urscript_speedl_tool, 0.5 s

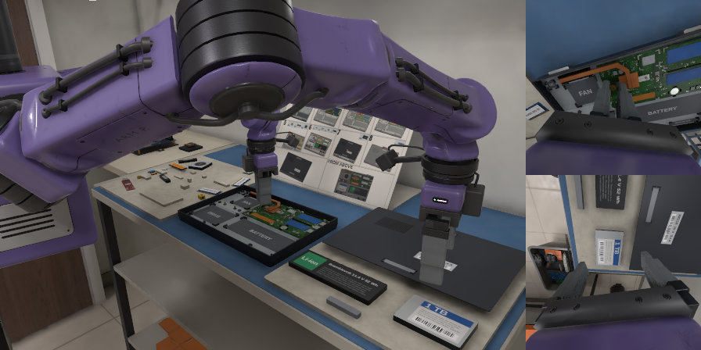R 242 329 517, 0 100 0, 52 0 86, 94. L -16 406 931, 0 100 0, 30 0 -95, 16. Base. Camera 445, -2 35 94, 100 4 0

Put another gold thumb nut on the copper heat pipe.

speedl(in_tool([0.000, 0.000, 0.000, 0.00, 0.00, 0.00]), a=5) # right
rq_move(0) # right
speedl(in_tool([-0.048, -0.059, -0.048, -0.01, 0.01, -0.55]), a=5) # left
rq_move(211) # left
set_base([0.000, 0.000, 0.000])
